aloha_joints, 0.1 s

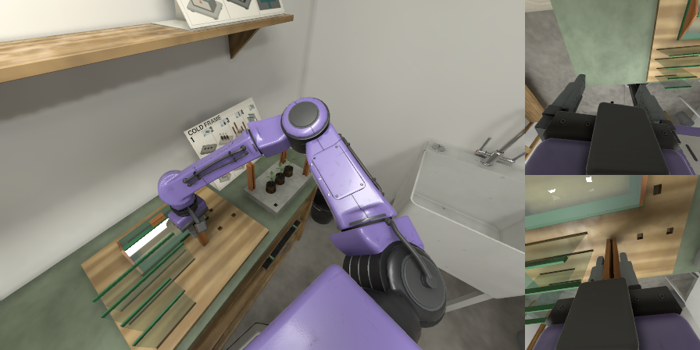R joints 113 21 56 99 -49 -75 72, 479 -60 128, 0 -1 -100, 27 -96 0, 27. L joints 169 79 37 104 -12 -148 82, 400 441 380, 0 0 -100, 0 -100 0, 94. Torso joints 829. Base. Head -37 46. Camera 115 -48 687, 56 -42 -72, -60 -80 0
[2.957, 1.381, 0.654, 1.808, -0.208, -2.583, 1.430, 1.00, 1.967, 0.365, 0.982, 1.720, -0.863, -1.313, 1.259, 0.29, 0.829, 0.000, 0.000, 0.000, -0.644, 0.800]

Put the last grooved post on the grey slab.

[2.961, 1.383, 0.652, 1.810, -0.206, -2.586, 1.433, 1.00, 2.024, 0.386, 0.994, 1.741, -0.805, -1.356, 1.259, 0.00, 0.829, 0.000, 0.000, 0.000, -0.643, 0.800]
